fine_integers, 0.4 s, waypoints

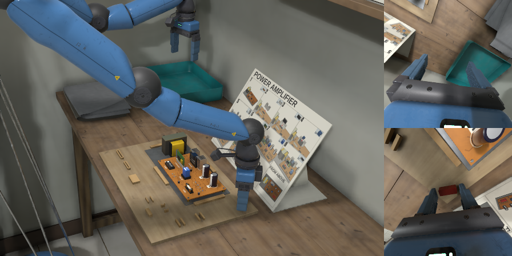R 616 -361 34, 0 0 -100, 55 84 0, 54. L 680 187 276, 0 0 -100, -29 96 0, 94. Base. Camera -13 -1243 870, 40 77 -49, 90 -44 4
61573,-36116,3443,8972,30091,-59,5385,68018,18707,27599,-4659,31062,-12,9400,0,0,0

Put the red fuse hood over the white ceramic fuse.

61536,-36114,3477,8972,30090,-59,2985,68007,18739,27620,-4659,31060,-16,9400,-6,0,-1
